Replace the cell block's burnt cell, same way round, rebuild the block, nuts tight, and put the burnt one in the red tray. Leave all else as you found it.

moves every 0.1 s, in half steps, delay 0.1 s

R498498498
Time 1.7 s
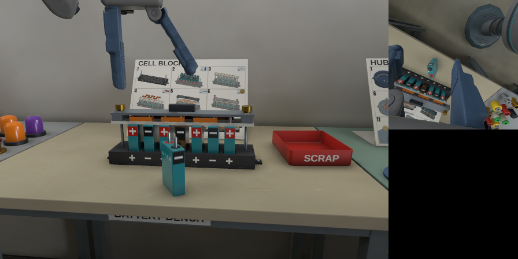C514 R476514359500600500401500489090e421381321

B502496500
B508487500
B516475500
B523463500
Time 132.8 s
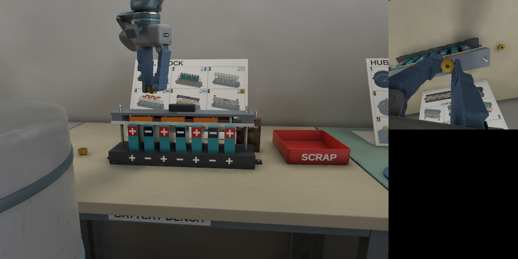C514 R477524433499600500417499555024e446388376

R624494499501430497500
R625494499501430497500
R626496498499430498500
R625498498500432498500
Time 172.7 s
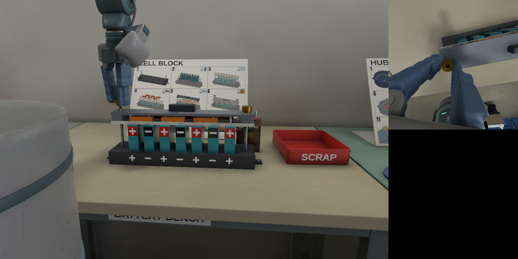C514 R454534441500600500581500441024e438393386

R499512498
hold
hold
R494502495501546502500
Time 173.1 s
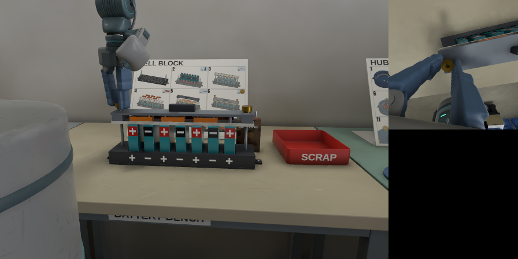C514 R454536441500600500581500441024e439394387

R491500491501592502500
R488500492500612500500
R487500493500614500500
R486500496502614501500
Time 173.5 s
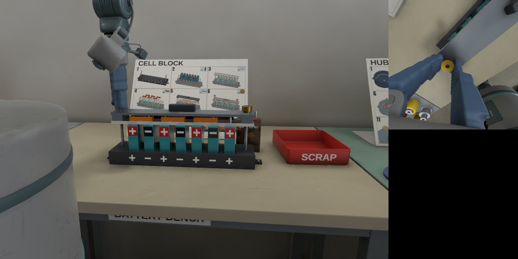C514 R452536440501600500530500404024e438393387

R486498497502612500500
R486498500500612500500
R488498503500614502500
R489498505503614501500
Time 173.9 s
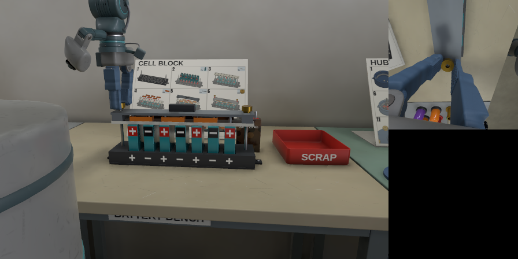C514 R450536441500600499449500414024e437393387

R490498507500612500500
R493498508502612501500
R495498509503612499500
R497498510500612500500
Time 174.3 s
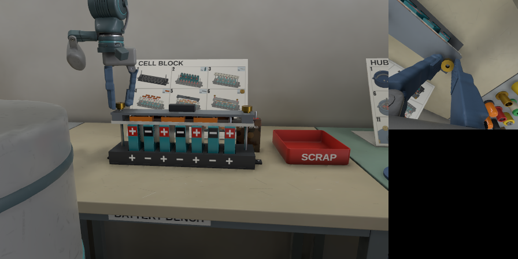C514 R449536443500600500402500481024e436394388

R499498508502612500500
R501498508502612498500
R503498508500612500500
R506498506500612500500
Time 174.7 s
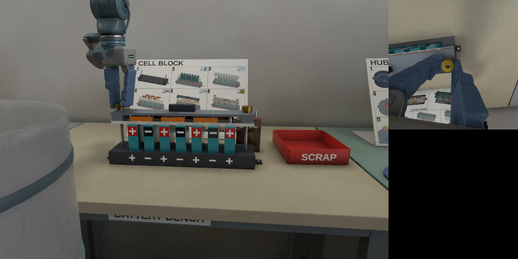C514 R449536445500600500420500560024e436395389

R507498505499612499500
R509498501500612497500
R509498500499612497500
R509498498498612500500
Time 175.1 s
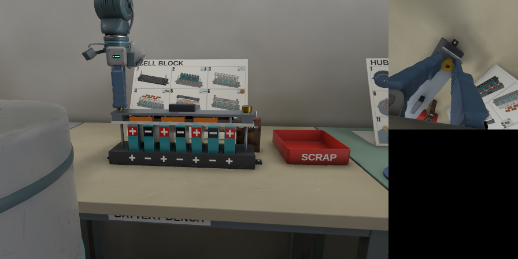C514 R451536446500600500491500600024e437395389

R508498494498612500500
R507498492498612498500
R507498490497614499500
R505498489497614500500
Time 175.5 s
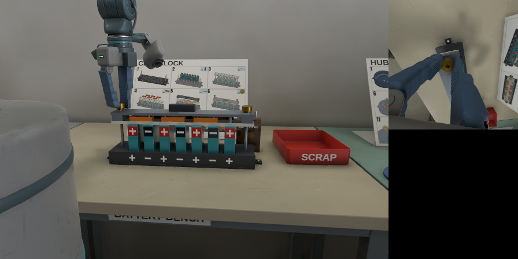C514 R454536445500600501568500574024e438395389

R502498489497608500500
R501498489497590501500
R499498491498568499513
R499498494498538500500
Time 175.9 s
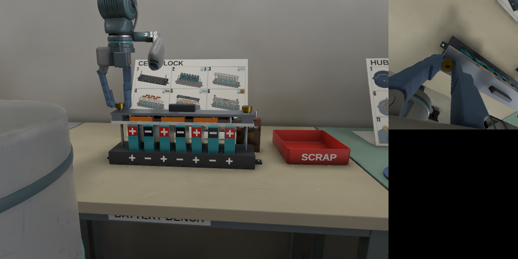C514 R455536443500600500600500510024e439395388

R498498498500514502500
hold
R498498498500492500500
R500498504498450500500
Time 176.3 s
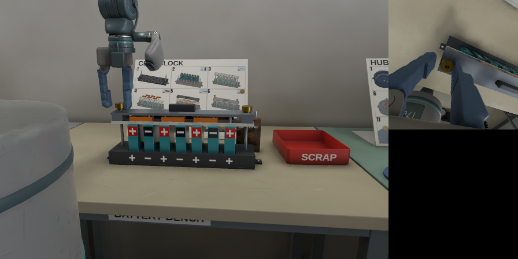C514 R455536443500600500600500499037e439395388

R500498510500406500500
R498498514500386500500
R491496512501382498500
R486496508502382501500
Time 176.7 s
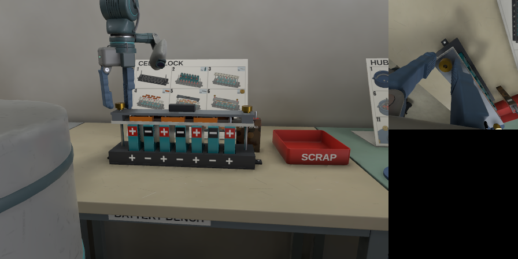C514 R455537446500600499579500562037e439396389

R484498504501382501500
R485498502500384500500
R483498500502384499500
R481498496502382502500
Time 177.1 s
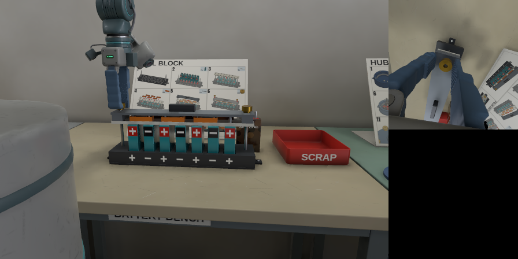C514 R452537447500600499503501600037e438396390

R483496492500382502500
R485496489500384500500
R488498486502384501500
R491498483501382501500
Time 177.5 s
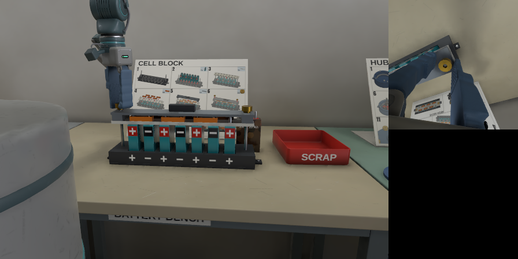C514 R448537446500600500425500566037e436395390

R493496483500382500500
R497498482500382500500
R499498482500384500500
R505498482500384500500
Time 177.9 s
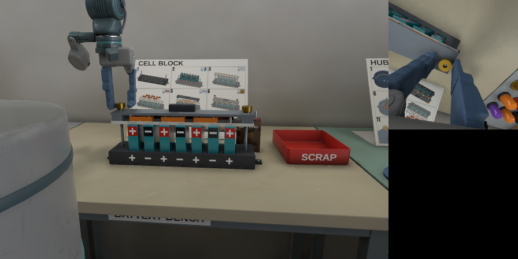C514 R448537443500600500401500485037e435394388

R507498483500382500500
R509498487500382500500
R512496489500382500500
R514496492500384500500
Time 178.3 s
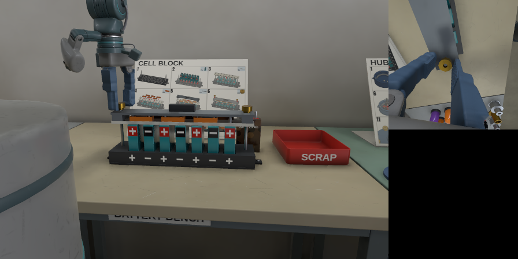C514 R449537440500600501448500414037e436393387

R515498493499384498500
R516498499500382498500
R514498502500386500500
R509498506500404500500
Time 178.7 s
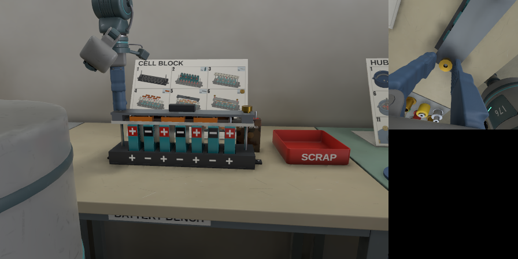C514 R453536439500600500532500405037e438393386

R503498508501428498463
R498498506501460498500
hold
hold
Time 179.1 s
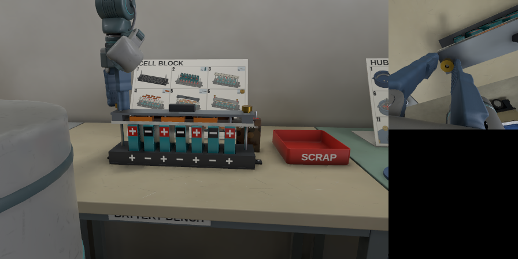C514 R454537441500600500570500429025e439394387

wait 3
R499496499500500500500
hold
hold
R494498494500548500500
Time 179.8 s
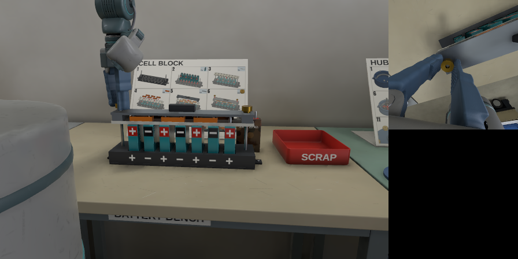C514 R454537441500600500570500428024e439394387

R490498493500598500500
R488498493500618500500
R486498496500616500500
R486498499502616500500
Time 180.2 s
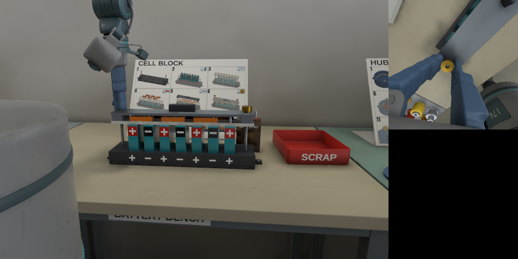C514 R452537440501600500520500402024e438394387

R486498500502618502500
R486498503500618502500
R489498505501618502500
R491498507501618502500
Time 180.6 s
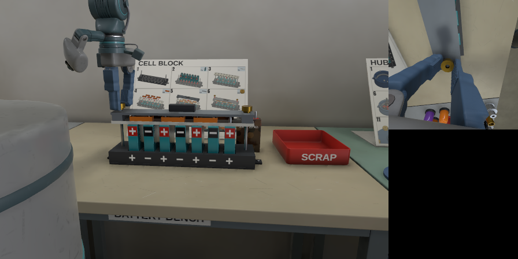C514 R450537441500600499438500422024e436394387

R492498509500618500500
R496498509502618501500
R498498510502616499500
R500498508500616498500
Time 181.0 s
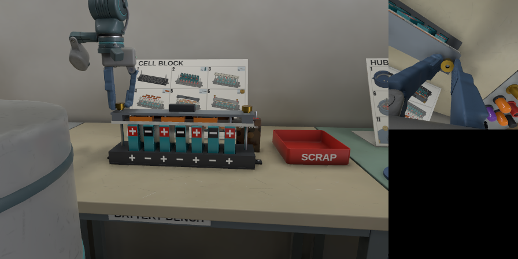C514 R449537443500600499400500498024e436394388

R503498507502618500500
R505498507502618499500
R506498505499618498500
R509498502498618499500
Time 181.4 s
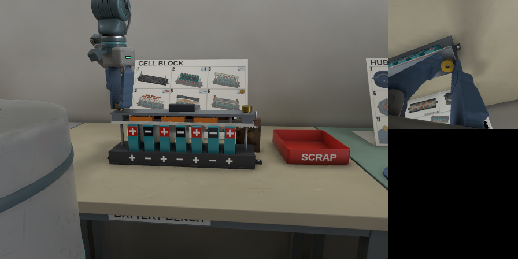C514 R450537446500600500434500575024e437395389

R509496500501618498500
R509496498501616498500
R508498495498618500500
R509498493498618498500
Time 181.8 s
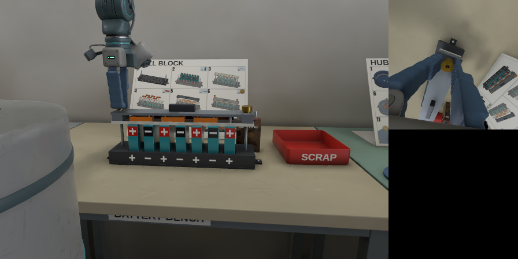C514 R452537446500600500516500599024e438396390

R507498491497618499500
R505496489499618498500
R503496489499614499500
R500496488499596502500
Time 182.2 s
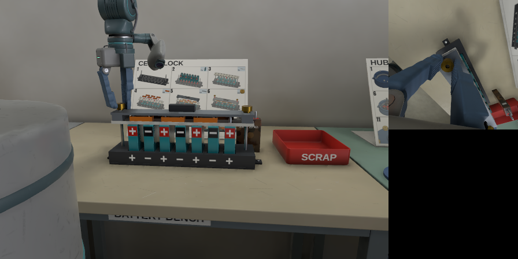C514 R454537445500600500586500551024e439395389

R499496491500572500513
R499496494498538500500
hold
R496498498500502502500
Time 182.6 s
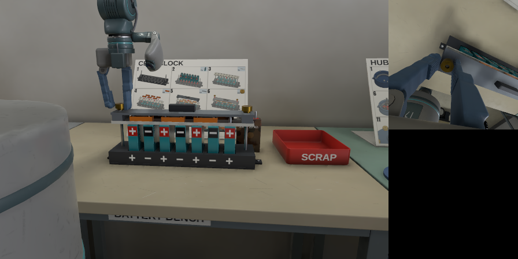C514 R455537443500600500600500499037e439395388

R498498498500492500500
R500498504500452500500
R500498512500408500500
R498496514502386500500
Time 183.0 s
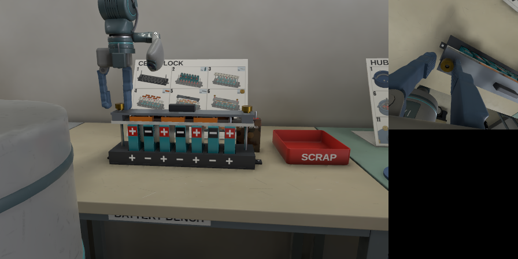C514 R455537444500600500599500513037e439395389

R492496512502382501500
R486498508500382500500
R484498504500382500500
R483498504500382500500
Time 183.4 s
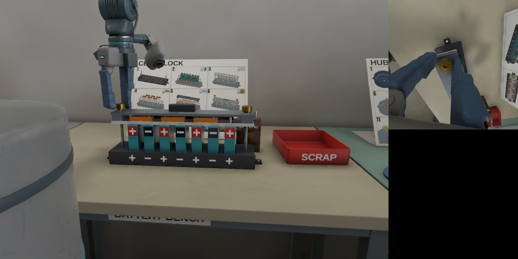C514 R454537447500600500555500584037e438396390

R483496500503382501500
R483498496502384502500
R483496492500384500500
R485498489500382500500
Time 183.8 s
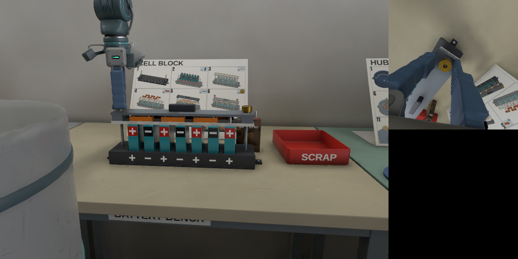C514 R450537447500600500471500596037e437396390

R487498486502382501500
R491498483501384501500
R493496483500384500500
R497498482500382500500
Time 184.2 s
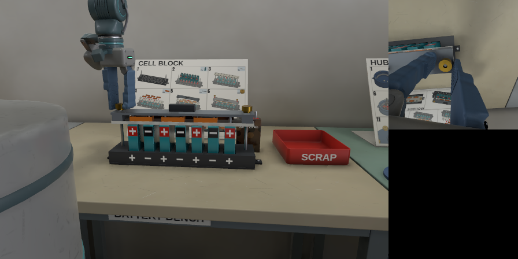C514 R448537445500600500408500539037e436395389

R499498482500382500500
R503498482500382500500
R507498483500382500500
R512496486500384500500
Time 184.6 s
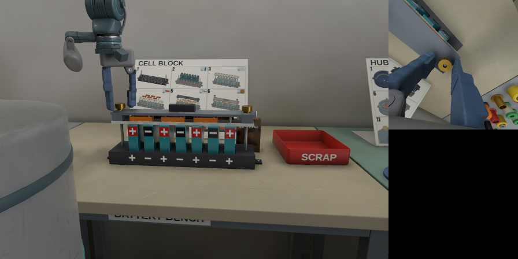C514 R448537441500600501411500454037e436394387

R513496488498384499500
R514498492499382498500
R514498496500382500500
R514498499500382500500
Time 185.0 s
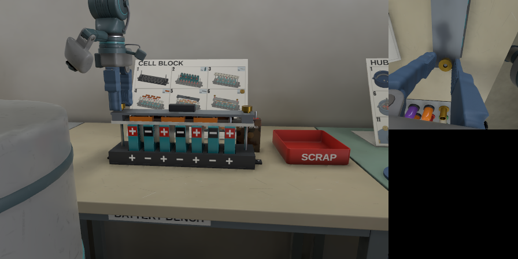C514 R451537439500600500479500402037e437393386

R514498500500386500500
R509498506500404500500
R503496508501430498463
R498496506501462498500
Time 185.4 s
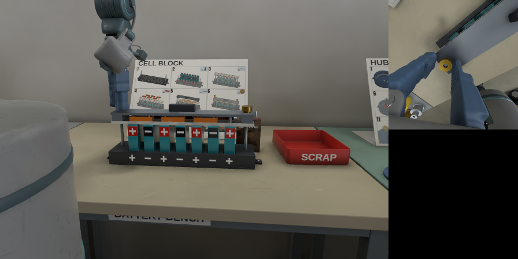C514 R454537440499600500556500417037e439394387

R497498500
R497498500500498500500
hold
hold
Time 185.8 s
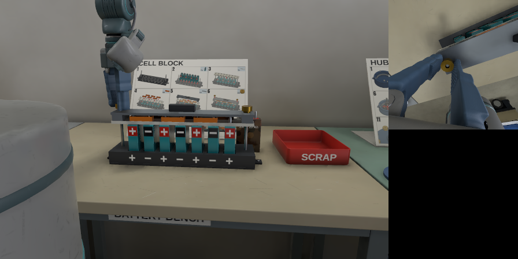C514 R454537441500600500570500429024e439394387

hold
hold
R494498494500550500500
R490498493500598500500
R488498493500616500500
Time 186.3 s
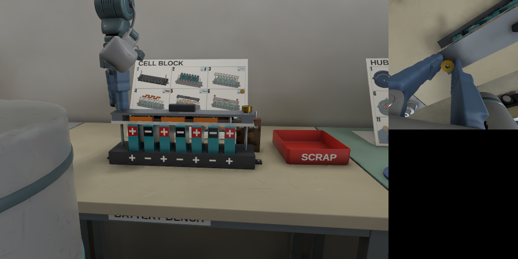C514 R453537441500600500550500414024e438394387

R486498496500616500500
R486498499500618500500
R486498500502618500500
R486498503502618500500
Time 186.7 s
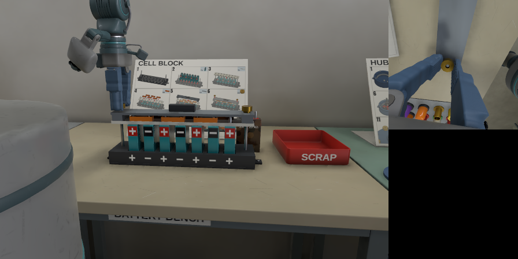C514 R450537440501600499466500406024e437394387

R489498505501618502500
R491498507501616502500
R494498508501616498500
R496498509502618501500
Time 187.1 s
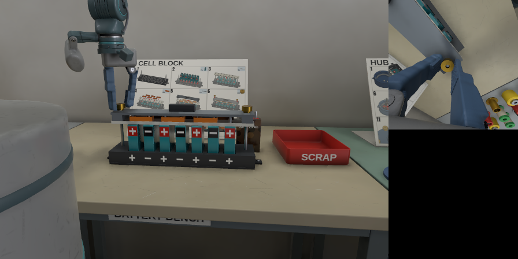C514 R449537442500600499406500465024e436394388

R498498510502618500500
R500498508500618500500
R503498507500618500500
R505498507501618497500
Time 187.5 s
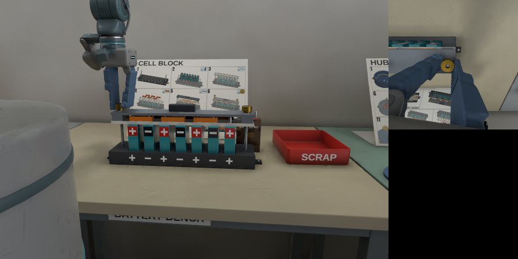C514 R449537445499600500413500550024e436395389

R506498505500618497500
R509498502498618499500
R509498500500618500500
R509498498498618499500
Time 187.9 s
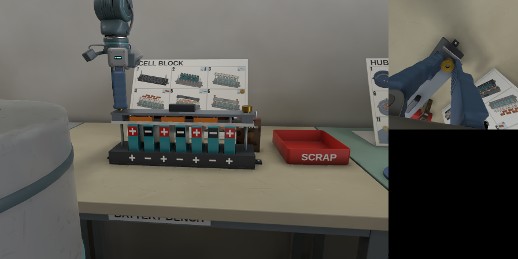C514 R451537446499600500483500599024e437396390

R508498495498618498500
R507498493498618498500
R507498491499618498500
R505498489500618500500
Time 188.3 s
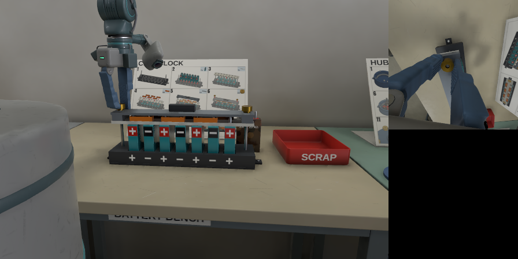C514 R454537445500600500565500576024e438396389

R503498489500614500500
R500498488498594499500
R499498491498572499513
R499498494500540500500
